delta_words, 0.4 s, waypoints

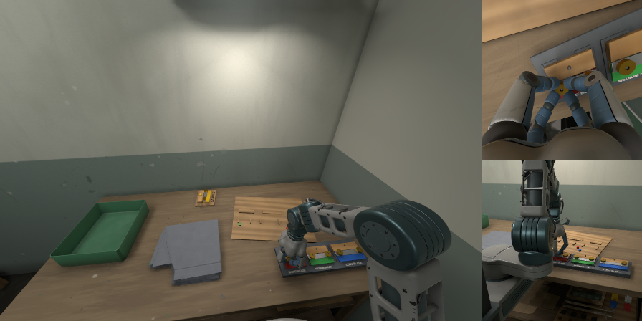R 205 714 370, 0 100 0, 49 0 -87, 17, tips 0 -18 156, 18 0 156, 0 18 157, -18 0 157. Base. Camera 769, 0 52 85, 100 0 0

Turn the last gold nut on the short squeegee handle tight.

R up 2 away 1 ccw 13 open 5t500497500i504500500m500504500r496500500 B500500500
